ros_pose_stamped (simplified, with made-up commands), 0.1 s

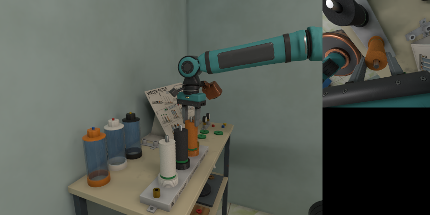R 558 134 166, 0 0 -100, 100 -8 0, 48. Camera 119 827 421, 64 -74 -23, -76 -65 -3
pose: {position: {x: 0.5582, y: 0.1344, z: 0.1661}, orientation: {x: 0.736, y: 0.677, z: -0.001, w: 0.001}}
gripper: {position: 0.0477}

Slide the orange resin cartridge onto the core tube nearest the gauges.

pose: {position: {x: 0.5578, y: 0.1344, z: 0.1650}, orientation: {x: 0.736, y: 0.677, z: -0.001, w: 0.000}}
gripper: {position: 0.0627}
